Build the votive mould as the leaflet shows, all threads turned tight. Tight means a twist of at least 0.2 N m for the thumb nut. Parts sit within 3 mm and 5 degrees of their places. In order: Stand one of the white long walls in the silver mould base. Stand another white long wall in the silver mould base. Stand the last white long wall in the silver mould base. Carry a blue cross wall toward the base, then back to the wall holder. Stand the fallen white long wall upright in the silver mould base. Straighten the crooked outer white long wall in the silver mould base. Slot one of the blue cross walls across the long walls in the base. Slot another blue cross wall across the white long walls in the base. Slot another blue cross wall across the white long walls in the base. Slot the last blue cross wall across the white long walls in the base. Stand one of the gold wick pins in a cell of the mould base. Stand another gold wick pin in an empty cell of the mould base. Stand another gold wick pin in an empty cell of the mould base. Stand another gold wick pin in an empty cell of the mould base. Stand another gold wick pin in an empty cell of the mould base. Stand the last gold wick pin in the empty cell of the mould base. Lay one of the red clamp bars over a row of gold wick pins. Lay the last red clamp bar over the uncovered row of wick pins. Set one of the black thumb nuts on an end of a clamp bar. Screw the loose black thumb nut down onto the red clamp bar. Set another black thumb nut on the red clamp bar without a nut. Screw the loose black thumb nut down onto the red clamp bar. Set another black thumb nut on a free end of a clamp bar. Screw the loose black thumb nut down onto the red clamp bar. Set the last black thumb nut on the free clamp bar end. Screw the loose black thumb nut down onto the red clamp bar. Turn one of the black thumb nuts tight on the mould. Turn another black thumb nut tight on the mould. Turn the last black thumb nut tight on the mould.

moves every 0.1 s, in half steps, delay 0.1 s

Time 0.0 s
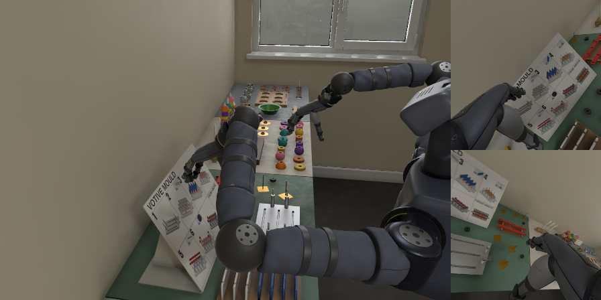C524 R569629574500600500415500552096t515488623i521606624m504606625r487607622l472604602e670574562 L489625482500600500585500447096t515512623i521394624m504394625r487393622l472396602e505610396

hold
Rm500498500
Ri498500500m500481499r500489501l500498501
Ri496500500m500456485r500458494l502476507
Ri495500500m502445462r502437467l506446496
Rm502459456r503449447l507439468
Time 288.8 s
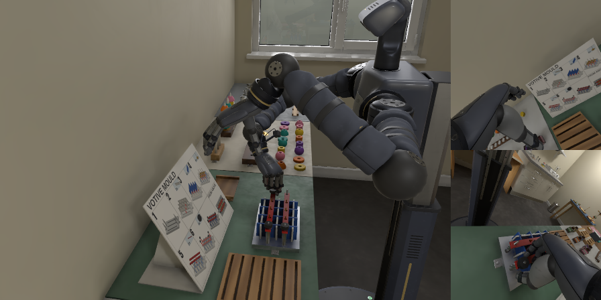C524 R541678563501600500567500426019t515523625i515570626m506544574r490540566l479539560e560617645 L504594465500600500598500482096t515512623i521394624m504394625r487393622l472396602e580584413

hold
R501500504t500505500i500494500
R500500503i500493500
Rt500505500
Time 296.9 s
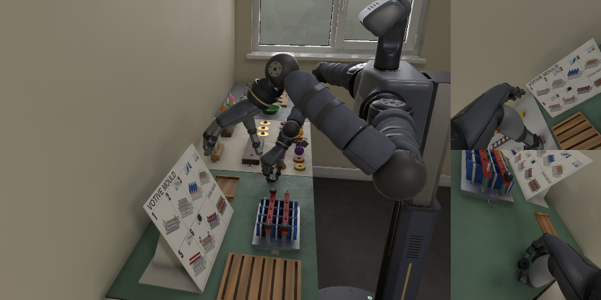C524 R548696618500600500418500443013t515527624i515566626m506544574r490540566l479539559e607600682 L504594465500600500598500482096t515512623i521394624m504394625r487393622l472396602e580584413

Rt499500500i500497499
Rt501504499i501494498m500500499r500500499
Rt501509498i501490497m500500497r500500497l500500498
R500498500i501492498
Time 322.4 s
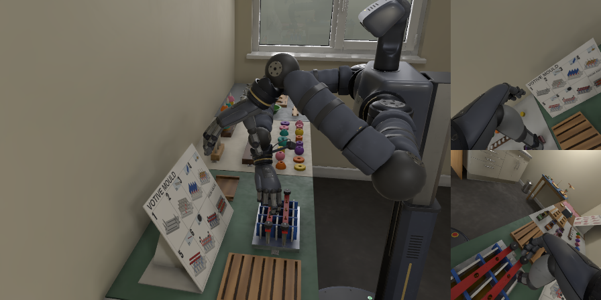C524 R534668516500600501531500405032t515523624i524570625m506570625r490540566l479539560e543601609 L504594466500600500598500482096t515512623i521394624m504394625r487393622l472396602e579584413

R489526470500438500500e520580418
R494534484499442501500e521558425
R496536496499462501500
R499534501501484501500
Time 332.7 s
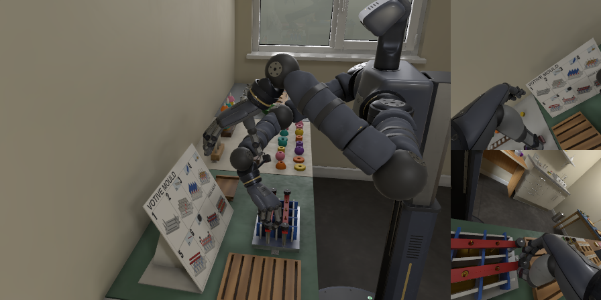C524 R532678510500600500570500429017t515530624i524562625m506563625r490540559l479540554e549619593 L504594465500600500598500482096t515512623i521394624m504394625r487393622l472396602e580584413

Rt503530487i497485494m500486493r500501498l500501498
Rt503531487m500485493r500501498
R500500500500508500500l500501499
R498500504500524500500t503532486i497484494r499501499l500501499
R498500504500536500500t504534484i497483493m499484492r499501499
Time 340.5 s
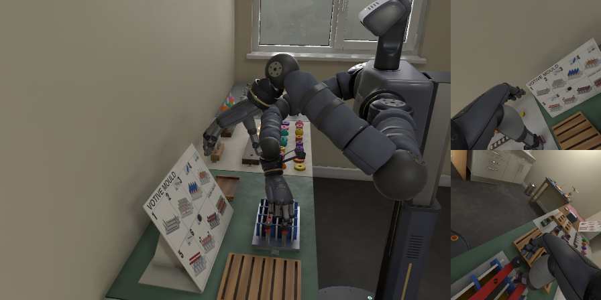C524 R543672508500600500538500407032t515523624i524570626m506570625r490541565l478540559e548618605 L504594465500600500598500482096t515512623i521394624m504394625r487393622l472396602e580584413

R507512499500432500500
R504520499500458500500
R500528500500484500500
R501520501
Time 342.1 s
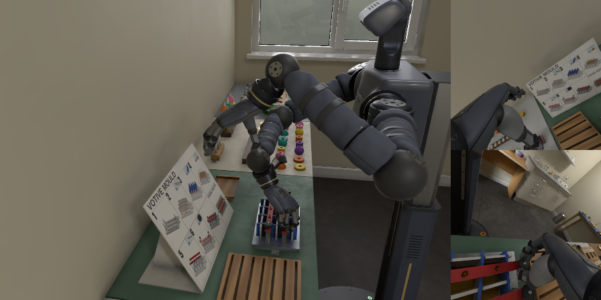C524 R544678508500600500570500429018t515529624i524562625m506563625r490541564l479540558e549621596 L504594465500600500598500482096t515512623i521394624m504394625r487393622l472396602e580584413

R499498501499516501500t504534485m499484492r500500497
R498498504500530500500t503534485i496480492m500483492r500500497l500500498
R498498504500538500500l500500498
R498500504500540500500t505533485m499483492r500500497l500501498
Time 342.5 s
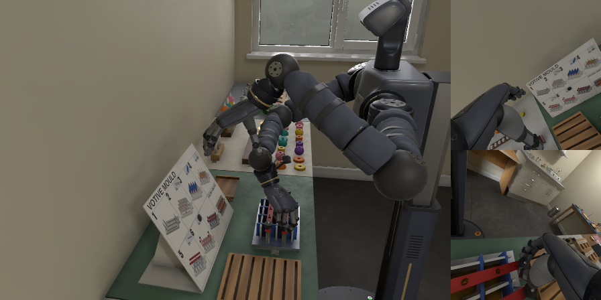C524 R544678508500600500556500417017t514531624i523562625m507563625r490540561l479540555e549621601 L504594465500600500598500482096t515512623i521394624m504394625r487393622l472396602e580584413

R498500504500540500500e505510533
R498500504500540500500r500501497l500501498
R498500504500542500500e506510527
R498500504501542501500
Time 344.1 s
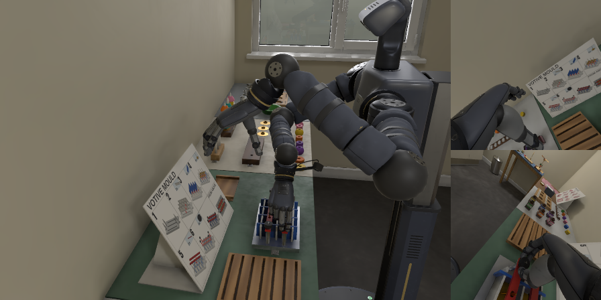C524 R545678508500600499472499404016t514531623i523562626m505563625r490543556l478542551e554629612 L504594465500600500598500482096t515512623i521394624m504394625r487393622l472396602e580584413

R500500503501542499500
R501498504500538500500
R501498504501524501500
hold
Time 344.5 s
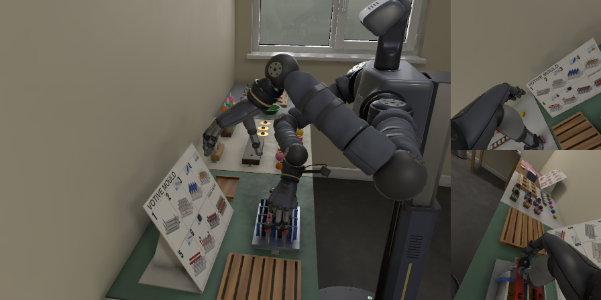C524 R545678508500600499449499414016t514531623i523562626m505563625r490543556l478542551e557635610 L504594465500600500598500482096t515512623i521394624m504394625r487393622l472396602e580584413

hold
R501498504501516499500
R503500503501532499500
R503500503501540501500
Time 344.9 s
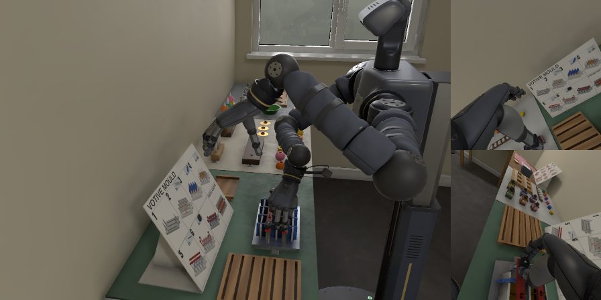C524 R545678508500600499439500420016t514532623i523563626m505563625r490543556l478542551e559637609 L504594465500600500598500482096t515512623i521394624m504394625r487393622l472396602e580584413

R503498503501542501500
R503498503500542500500
R504498502501538499500e510514472
R503498503501524499500
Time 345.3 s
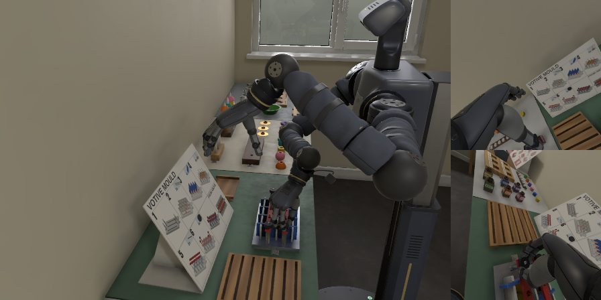C524 R545678508500600499419499441016t514532623i523563626m505563625r490543556l478542551e562641603 L504594465500600500598500482096t515512623i521394624m504394625r487393622l472396602e580584413

Rt504532486i498478491
hold
hold
R506498500501516501500
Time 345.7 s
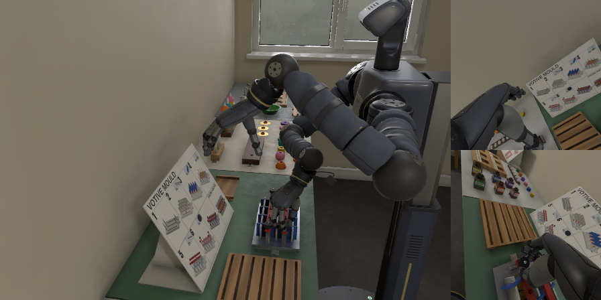C524 R545678508500600499417500445014t514532623i527559625m505563625r490543556l478542551e562641602 L504594465500600500598500482096t515512623i521394624m504394625r487393622l472396602e580584413

R504498499501532501500i493483493
R503498500501540499500
R503498500501540499500
R501498501501540499500t506531486i496481492m501481491
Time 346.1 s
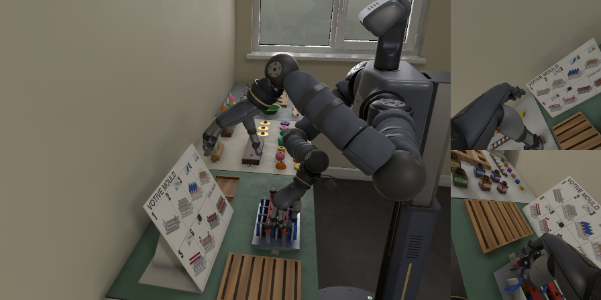C524 R545678507500600499405500468015t513532623i524560625m504564625r490543556l478542551e566645596 L504594465500600500598500482096t515512623i521394624m504394625r487393622l472396602e580584413

R503498503500538500500
R504498502500526500500
hold
Rt508531486m499480491
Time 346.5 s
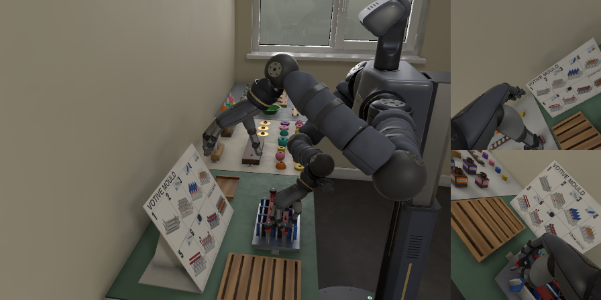C524 R545678507500600499401499486015t512532623i526559625m506565625r490543556l478542551e569647591 L504594465500600500598500482096t515512623i521394624m504394625r487393622l472396602e580584413

hold
Re493492498
Re483482499
Re474474501
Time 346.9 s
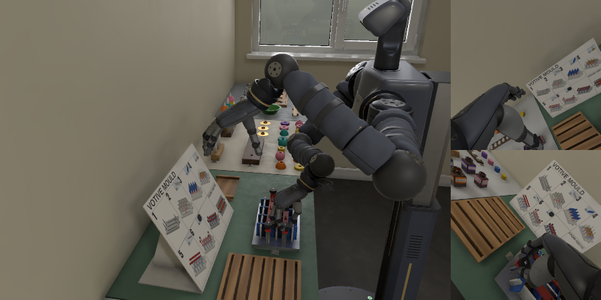C524 R545678507499600499401499486015t513532623i526559625m506565625r490543556l478542551e567645591 L504594465500600500598500482096t515512623i521394624m504394625r487393622l472396602e580584413

Rt509532485i494481491m499479490e473472500
R503498500501504499500
R503498500501514499500
R504498502501520499500
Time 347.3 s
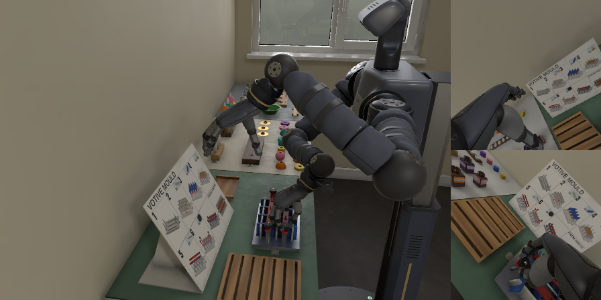C524 R545678507500600499400499490016t514531623i524561625m507564625r490543556l478542551e564642590 L504594465500600500598500482096t515512623i521394624m504394625r487393622l472396602e580584413

R504498499500520500500e498492480
R504498499500514500500
hold
hold
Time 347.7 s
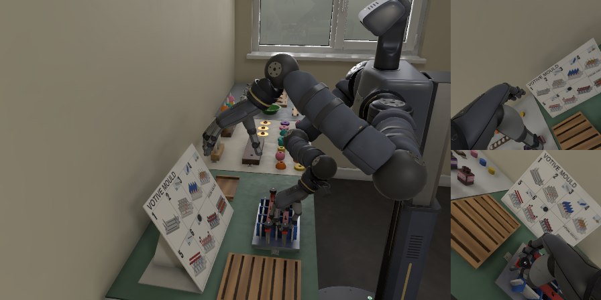C524 R545678507499600499400499500016t514531623i523561625m507564625r490543556l478542551e564641588 L504594465500600500598500482096t515512623i521394624m504394625r487393622l472396602e580584413

R503498500t506522492i498486495m499487495
R500498503t501505499i499497499m500497499
Rt500499500i500501500m500501500
R500498503501492499500t500498500i499503500m500503500
R500498503501456499500t500497500i499503500m500504500e494502538
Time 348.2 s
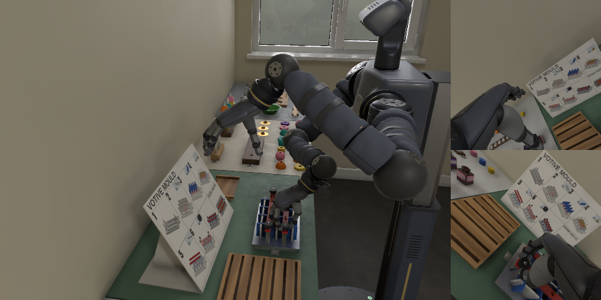C524 R545678507500600500400500498021t513529624i524564626m506565625r490543556l478542551e564641588 L504594465500600500598500482096t515512623i521394624m504394625r487393622l472396602e580584413

R499498501500418500500t500495500i499505500m500506500r500500501l500500501e492504572
R499500501500398500500t501495500i500506499m501508500r500500503l500498504e485494586
R499500501500392500500m500504500r500499503l500499503
R500500500499392499500i501502500m500499500r500498506l500499504
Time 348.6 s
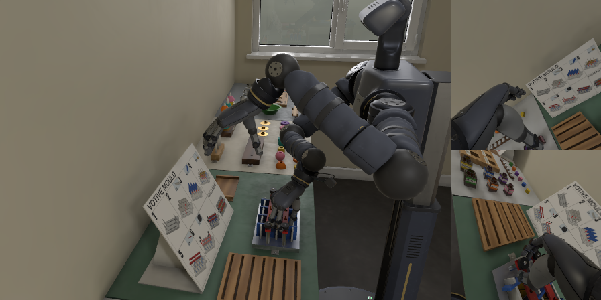C524 R545678508500600501423500436032t514524624i523570625m507572625r490542559l478540554e560639604 L504594466500600500598500482096t515512623i521394624m504394625r487393622l472396602e580584413

R500500500499394499500m500498500r500499504l501500503
R500500500499402499500r500500504l501500503
R499498501499410499500r500500502
R499498501499414499500t501500501r500500502l500500502
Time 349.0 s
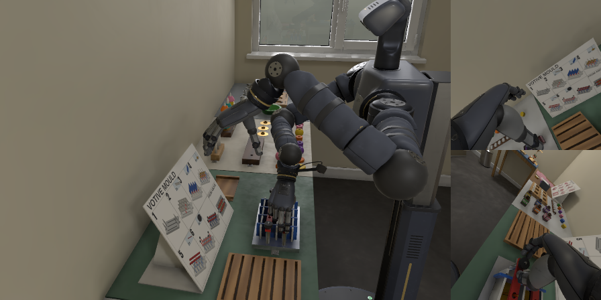C524 R545678508500600501485501401032t514523624i524570625m507570625r490541564l478540557e552626611 L504594465500600500598500482096t515512623i521394624m504394625r487393622l472396602e580584413

R497498500499416499500r500500502
R499498499499416499500
R500500500500412500500r500499501l501499501
R501500499500408500500
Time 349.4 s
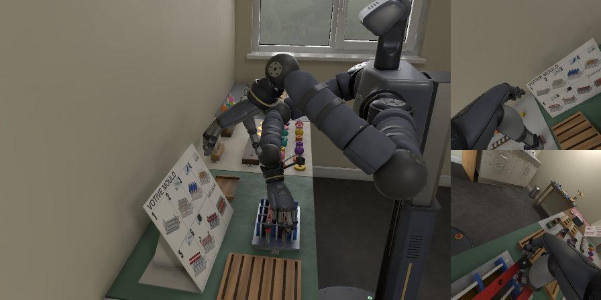C524 R544678508499600500545501411032t515523625i524570625m507570625r490541565l478540559e549621604 L504594465500600500598500482096t515512623i521394624m504394625r487393622l472396602e580584413

R501500499499430499500
R501500499499468499500t500503500i500498500m500498500
Rt500506500i500495500m500495500
Rt500506500i500495500m500495500
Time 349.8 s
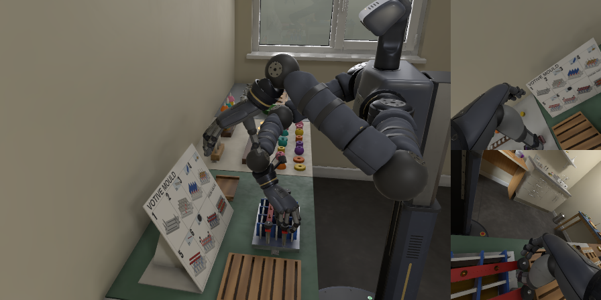C524 R544678507500600500571500429027t515526625i524568625m507568625r490540566l479539559e549621596 L504594465500600500598500482096t515512623i521394624m504394625r487393622l472396602e580584413

Rt500506500i500495500m500495500
R500500500t500500499i500495500m500495500
Ri500495500m500499500
Rt500505498i499498499m500498499
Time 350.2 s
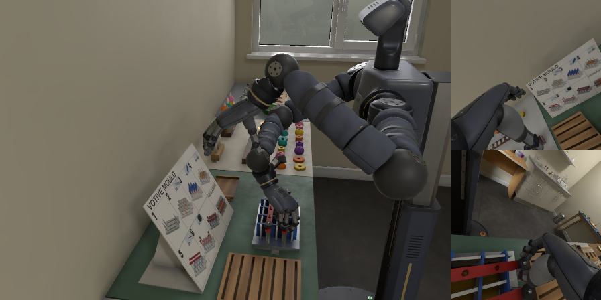C524 R545678508500600500571500429022t515527625i524563626m507564626r490540566l479539559e549621596 L504594465500600500598500482096t515512623i521394624m504394625r487393622l472396602e580584413

Rt502521494i498493497m499493496r500500499l500500499
Rt503532489i498488495m499487494r500500497l500500497
Rt503529490m499488495l501500497
Ri498487496r500500497
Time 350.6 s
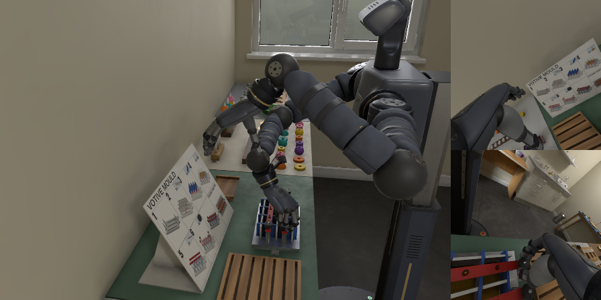C524 R544678508500600500570500429017t515530624i524563625m506563625r490540563l479539557e549621596 L504594466500600500598500482096t515512623i521394624m504394625r487393622l472396602e580584413

Rr500500497l501501498
Rt502530488i497486495m500487494l501501498
Rt503533486i497484494m500485493r500500497l500500498
Rt503537483i497482493m500483492r500501497l500500498
Rt503533486i497484494m499485493l500500498
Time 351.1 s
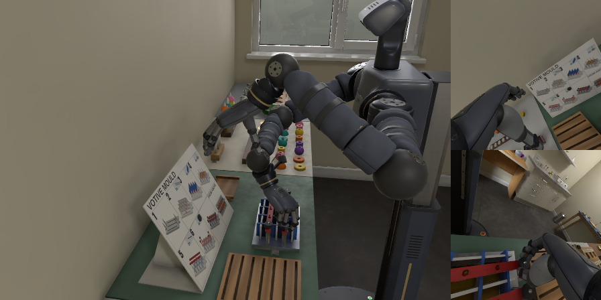C524 R544678508500600500570500429017t515530624i524562625m506563625r490540560l479540554e549621596 L504594466500600500598500482096t515512623i521394624m504394625r487393622l472396602e580584413

Rt502530488i498486495m499487494r500501497l500501498
Rt503534485i497484494m499485493r500501498
R500500500500510500500t503537483i497482493m500484493l500501499
R498500504500526500500m499483492r500501499l500501499
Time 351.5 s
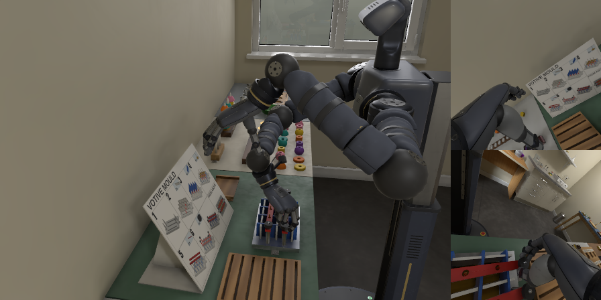C524 R544678508500600500570500428017t515530624i524562625m506563625r490541557l478541552e549621597 L504594466500600500598500482096t515512623i521394624m504394625r487393622l472396602e580584413

R498500504500538500500r500501499
R500500503500540500500
R500500503499540501500
R499500501499540501500e505512533
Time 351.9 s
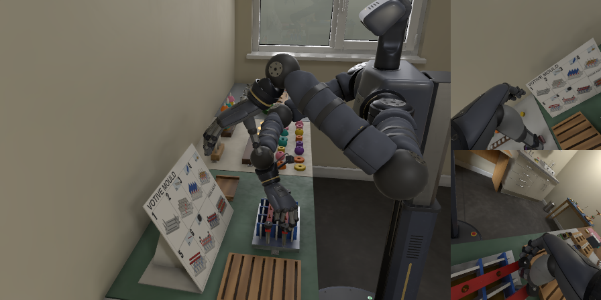C524 R545678508500600500549500413016t511532624i525562625m505563625r490542556l478542551e550622604 L504594465500600500598500482096t515512623i521394624m504394625r487393622l472396602e580584413

R499500501500540500500t510535484r499501500e508518527
R499500501500540500500
R499500501500528500500
R499500501500514500500t512535484m500481491
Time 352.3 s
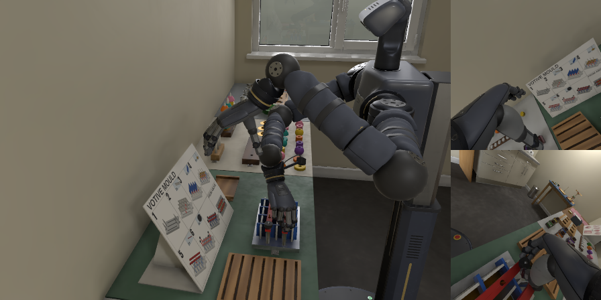C524 R545678508500600499522499403015t509532624i525561625m505564625r490543556l478542551e551624609 L504594465500600500598500482096t515512623i521394624m504394625r487393622l472396602e580584413

hold
hold
R499500501501516501500t513535484i496483493
R499500501501532501500
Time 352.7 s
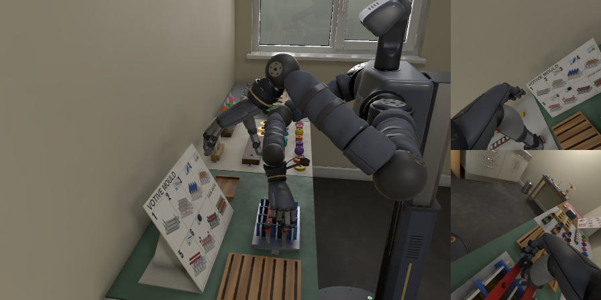C524 R545678508500600499518499402015t510532624i525561625m505564625r489543556l478542551e551625610 L504594465500600500598500482096t515512623i521394624m504394625r487393622l472396602e580584413

R499500501500540500500
R499500501500542500500
R499500501500542500500t514535483i496482492
R499500501500538500500
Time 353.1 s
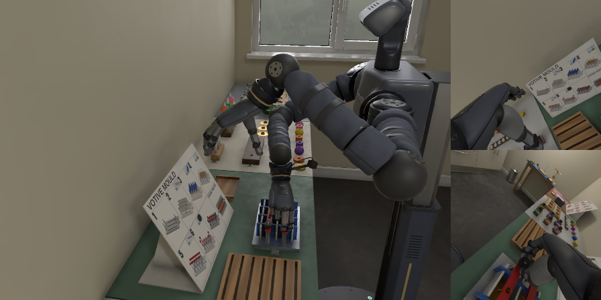C524 R545678508499600500490499400015t510532624i525561625m505564625r489543556l478542551e553627612 L504594465500600500598500482096t515512623i521394624m504394625r487393622l472396602e580584413

R500498503500524500500
R500498503500510500500
hold
hold
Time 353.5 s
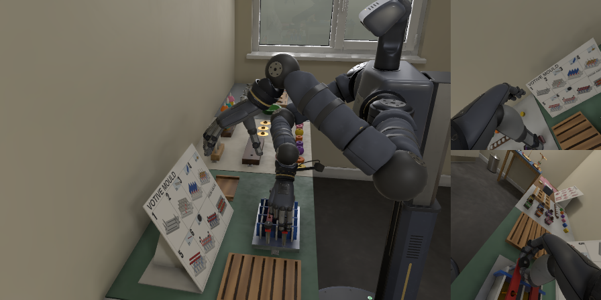C524 R545678508500600499476499403015t510533624i526561625m505564625r489543556l478542551e554629612 L504594465500600500598500482096t515512623i521394624m504394625r487393622l472396602e580584413

R501500501501518499500t515535483i494481492
R501500501501534499500
R501498501500540500500
R501500501500542500500t516535483
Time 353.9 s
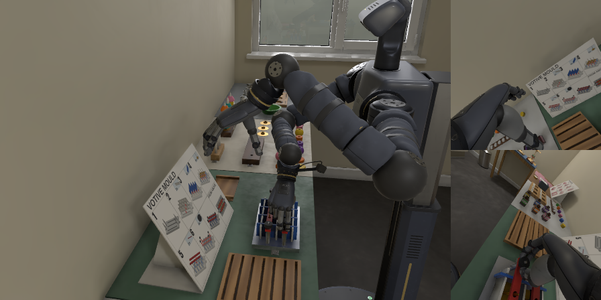C524 R545678508500600499462500407015t510533624i524562625m505564625r489543556l478542551e556633611 L504594465500600500598500482096t515512623i521394624m504394625r487393622l472396602e580584413

R500500503500542500500
R501498501500540500500
R500500503501526501500
Rt518535483m501480490
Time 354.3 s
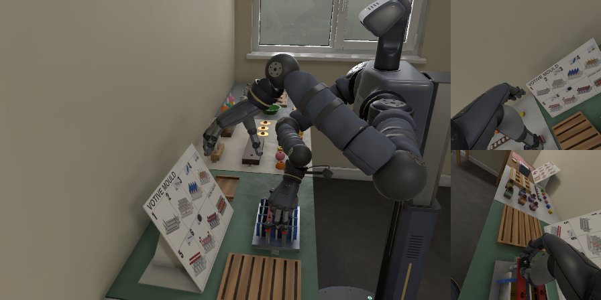C524 R545678508500600499438499421015t510533623i523562625m504564625r489543556l478542551e560638608 L504594465500600500598500482096t515512623i521394624m504394625r487393622l472396602e580584413

hold
R500500503501502499500
hold
Rt520535482
